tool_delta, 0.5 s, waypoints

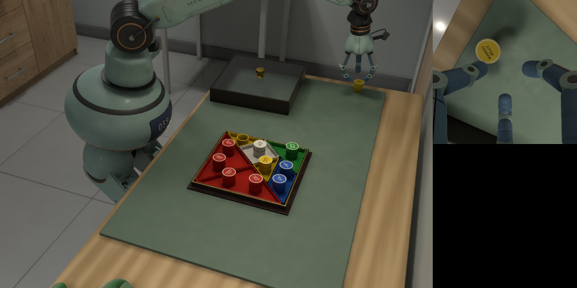R 462 764 1427, 12 99 2, -25 5 -97, 46, tips 0 -31 146, 27 16 146, -27 16 147. Base. Camera 857, 0 59 81, 100 0 0

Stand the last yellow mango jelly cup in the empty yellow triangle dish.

R509468526501501500499t500499500i500500500m499501500 B499500500
